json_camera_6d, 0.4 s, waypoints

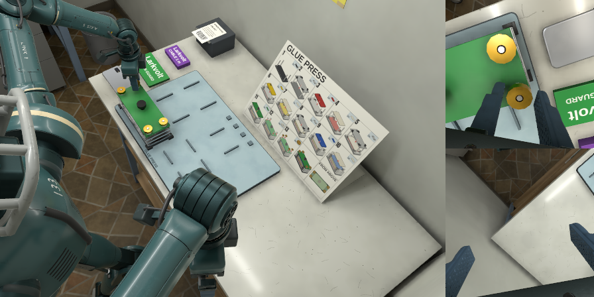R -28 175 623, -4 55 84, -7 -84 54, 110. L -291 -222 1266, -4 55 84, -5 -84 55, 35. Base. Camera 1054, 4 -55 -84
{"right": {"position": [-0.028, 0.175, 0.623], "rotation": [-0.996, 0.040, -0.074, -0.074, -0.836, 0.544], "gripper": 0.110}, "left": {"position": [-0.291, -0.222, 1.266], "rotation": [-0.998, 0.016, -0.061, -0.047, -0.837, 0.546], "gripper": 0.035}, "base": [0.000, 0.000, 0.000]}

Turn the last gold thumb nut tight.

{"right": {"position": [-0.029, 0.175, 0.623], "rotation": [-0.996, 0.040, -0.074, -0.074, -0.836, 0.544], "gripper": 0.110}, "left": {"position": [-0.291, -0.222, 1.266], "rotation": [-0.998, 0.013, -0.058, -0.043, -0.837, 0.546], "gripper": 0.021}, "base": [0.000, 0.000, 0.000]}
